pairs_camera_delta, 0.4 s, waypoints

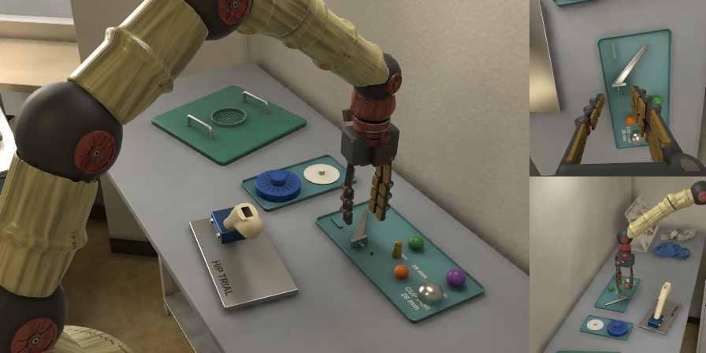R 186 63 1261, 0 83 56, 92 -22 31, 51. Base. Camera 1759, 0 -83 -56

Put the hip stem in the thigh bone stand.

position x=+6 y=+48 z=+37 rotation rx=+0.1 ry=+0.0 rz=+0.0 | base forward=+0 left=+0 turn_left=+0.0
